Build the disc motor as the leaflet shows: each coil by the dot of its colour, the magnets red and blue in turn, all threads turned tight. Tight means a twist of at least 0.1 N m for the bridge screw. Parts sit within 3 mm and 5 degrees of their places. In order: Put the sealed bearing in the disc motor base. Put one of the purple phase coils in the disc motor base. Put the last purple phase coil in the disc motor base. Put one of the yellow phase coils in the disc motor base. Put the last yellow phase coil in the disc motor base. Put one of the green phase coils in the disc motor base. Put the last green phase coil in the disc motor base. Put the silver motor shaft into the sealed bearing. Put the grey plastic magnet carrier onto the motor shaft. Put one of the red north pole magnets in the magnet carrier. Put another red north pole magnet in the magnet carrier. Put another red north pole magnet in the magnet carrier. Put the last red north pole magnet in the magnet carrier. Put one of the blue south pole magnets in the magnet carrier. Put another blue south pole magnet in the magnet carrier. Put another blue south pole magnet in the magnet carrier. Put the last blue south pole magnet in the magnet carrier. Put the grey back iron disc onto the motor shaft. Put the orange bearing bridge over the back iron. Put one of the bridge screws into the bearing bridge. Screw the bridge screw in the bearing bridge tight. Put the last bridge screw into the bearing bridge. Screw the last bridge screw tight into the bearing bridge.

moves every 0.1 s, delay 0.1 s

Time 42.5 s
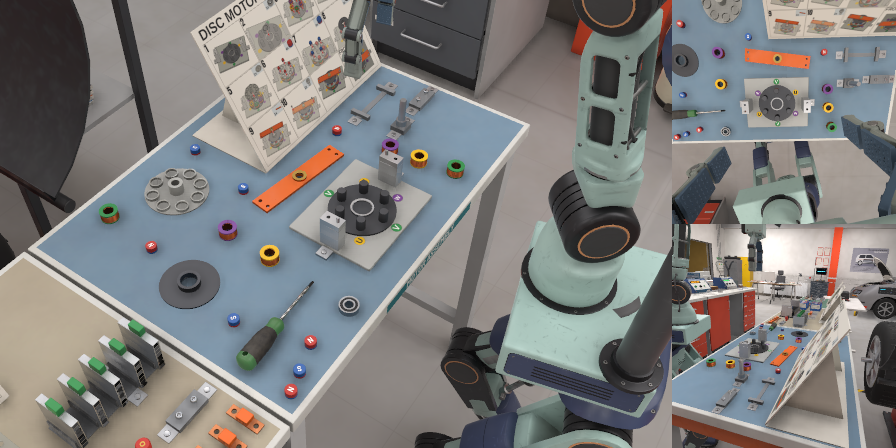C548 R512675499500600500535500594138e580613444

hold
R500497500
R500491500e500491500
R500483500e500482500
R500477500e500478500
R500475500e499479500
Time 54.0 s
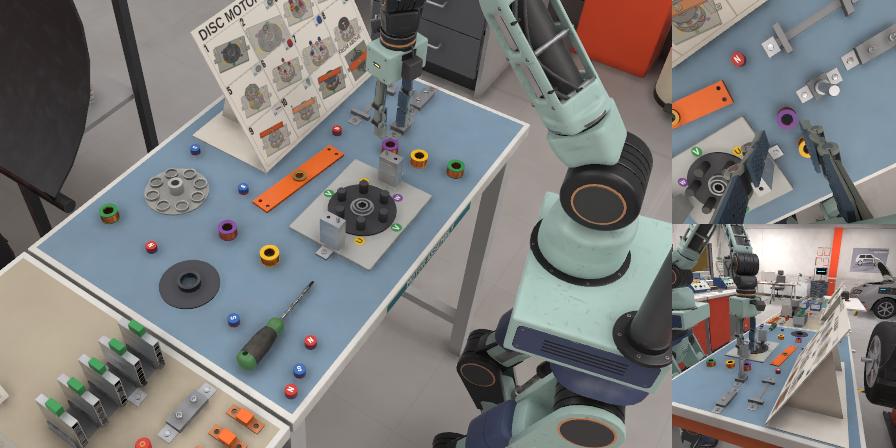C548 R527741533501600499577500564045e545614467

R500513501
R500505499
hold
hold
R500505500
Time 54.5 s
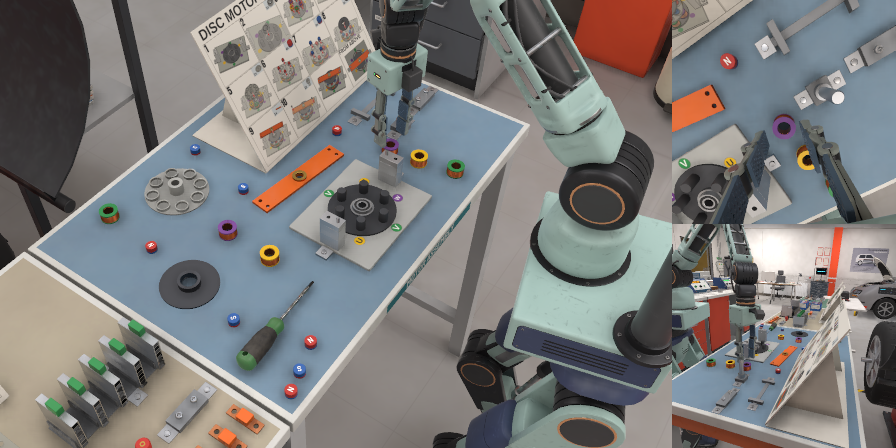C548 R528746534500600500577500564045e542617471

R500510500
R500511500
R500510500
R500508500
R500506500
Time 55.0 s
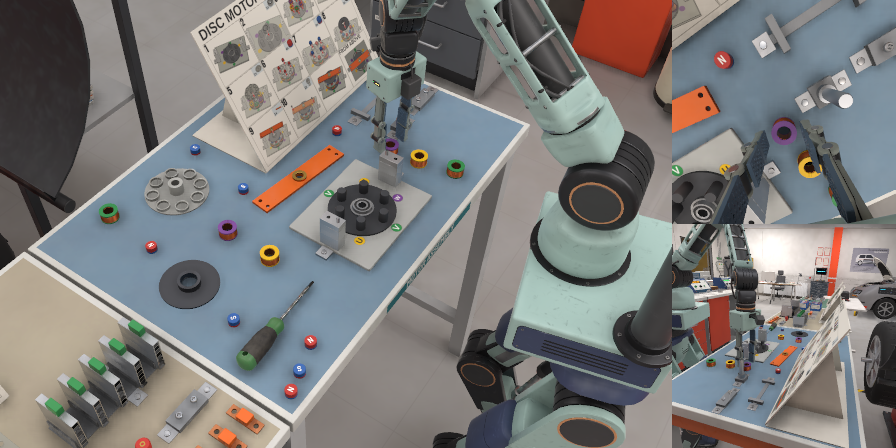C548 R528751534500600500577500564045e541619473

R500503500
hold
hold
R500500500500500500479
hold
hold
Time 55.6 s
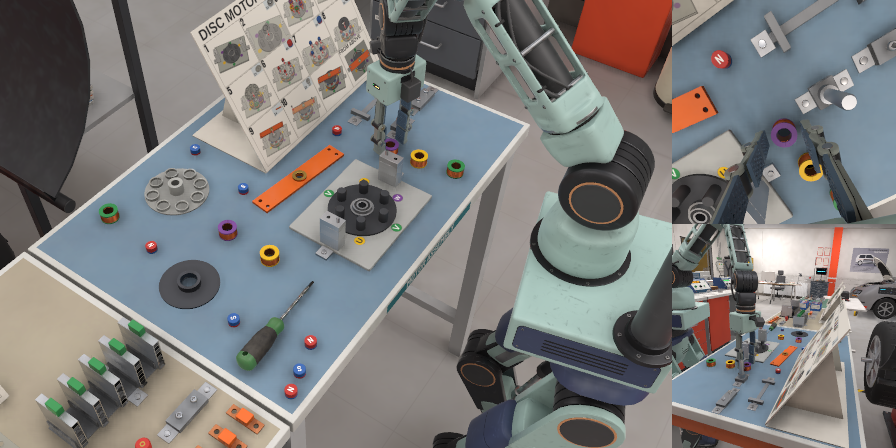C548 R528752534500600500577500564044e540620474

hold
hold
hold
hold
hold
R500492500
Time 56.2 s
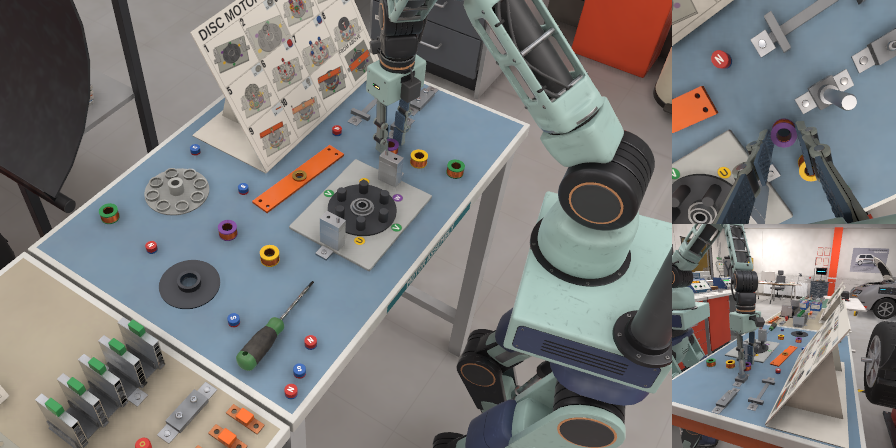C548 R528752534500600500577500564033e540620474

R500482500
R500473499
R500467497
R499462489500501500500
R498460479500502500500
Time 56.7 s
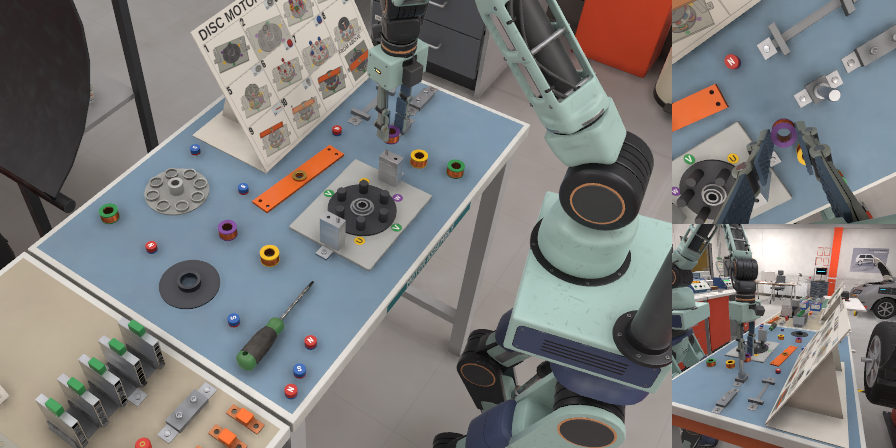C548 R527741534500600500577500564033e545614469

R496468463500502499500
R494479450499503499500
R493493443499503499500e520485466
R493506443499503500500e515490472
R494521454499502500500
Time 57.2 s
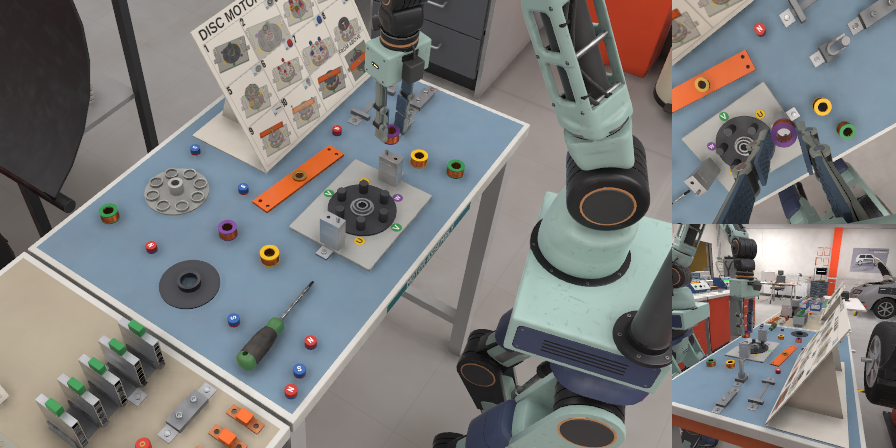C548 R525727512500600500580500560033e557603450

R496531468499502500500
R498531483
R499523495
R500513499
hold
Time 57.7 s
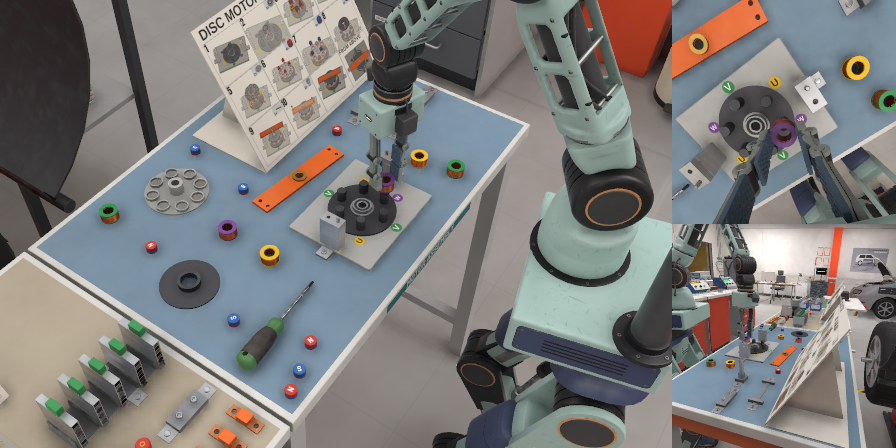C548 R523741497500600500582500558033e552605447

hold
hold
hold
R500502500
R500504500
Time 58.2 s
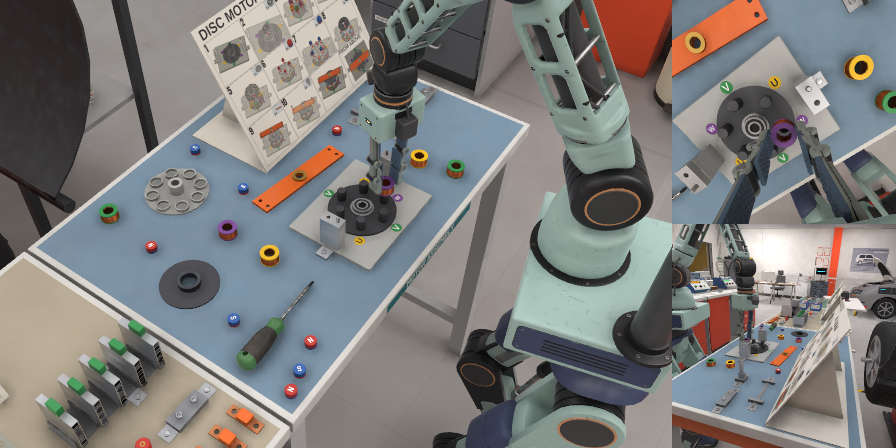C548 R523742497500600500582500558033e552605448

R500505500
R500505500
R500505500
R500505500
R500505500
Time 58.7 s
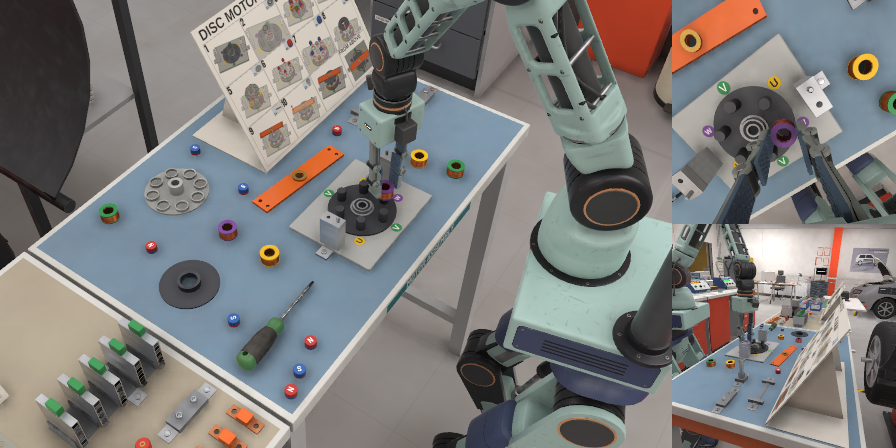C548 R523745497500600500582500558033e550606449

R500504500
R500504500
R500505500
R500505500
R500505500
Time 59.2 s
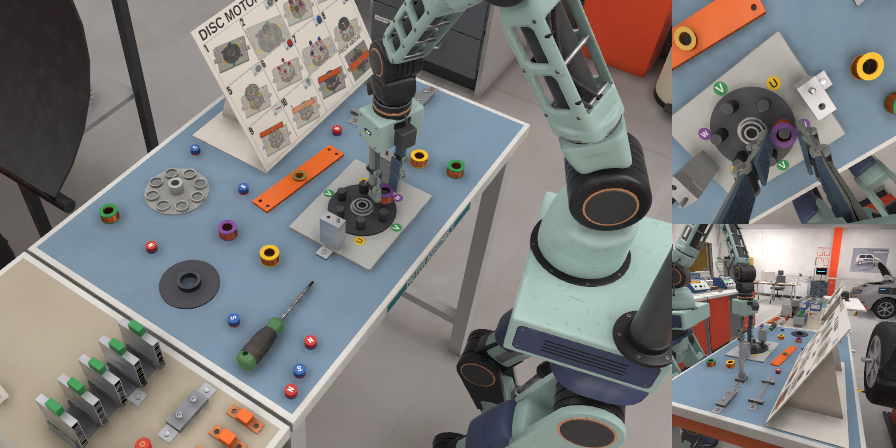C548 R523747497500600500582500558033e548607450

R500505500
R500505500
hold
R500500500
hold
hold
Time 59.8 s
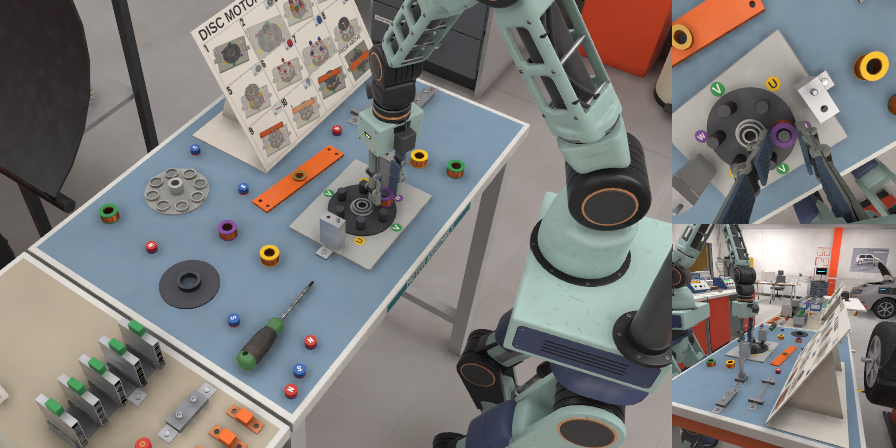C548 R523749497500600500582500558033e547608451

hold
hold
hold
R500500500500500500512
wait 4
R500493500
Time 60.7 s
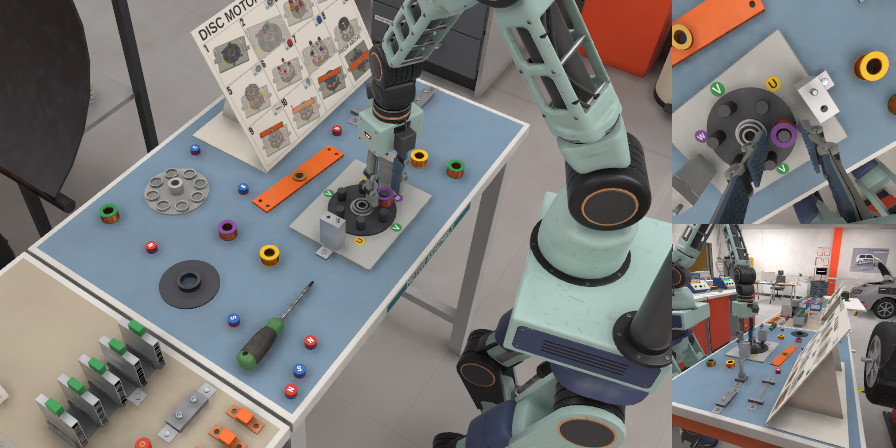C548 R523749497500600500582500558045e547608451

R499483499
R487475496
R472472493500499500500
R457477490500498499500
R447485486500498499500
